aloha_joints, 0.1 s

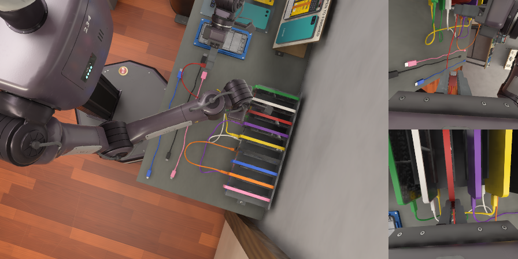R joints 22 -9 -38 70 -4 -84 42, 511 59 102, 18 0 -98, 2 -100 1, 7. L joints 14 63 -42 102 -53 22 108, 368 155 163, 1 -82 -57, 1 -57 82, 16. Torso joints 899. Base. Camera 429 -171 1334, -4 10 -99, 95 31 0
[0.241, 1.097, -0.728, 1.775, -0.917, 0.375, 1.889, 0.14, 0.385, -0.150, -0.659, 1.216, -0.078, -1.472, 0.732, 0.06, 0.899, 0.000, 0.000, 0.000]

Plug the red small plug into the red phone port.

[0.248, 1.092, -0.730, 1.767, -0.923, 0.376, 1.887, 0.00, 0.394, -0.140, -0.666, 1.215, -0.070, -1.443, 0.734, 0.00, 0.899, 0.000, 0.000, 0.000]
